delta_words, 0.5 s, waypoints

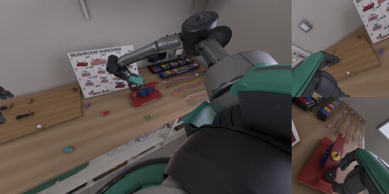R -49 410 440, -1 100 -1, 92 1 40, 36, tips 15 22 124, 18 75 125, 6 72 125, -10 40 66, -21 39 59. L -436 249 183, 0 100 0, 60 0 -80, 96, tips 15 12 123, 21 -106 124, 4 -106 125, -13 -107 122, -28 -104 102. Base. Head -37 46. Camera 529, 1 73 68, 100 -2 0

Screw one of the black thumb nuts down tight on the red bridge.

R right 1 down 1 away 12 tipaway 1 ccw 51 close 3t500500500i506495500m500501499r500500500l500500500 L left 1 down 2 away 4 tipaway 0 B501500501 E500499
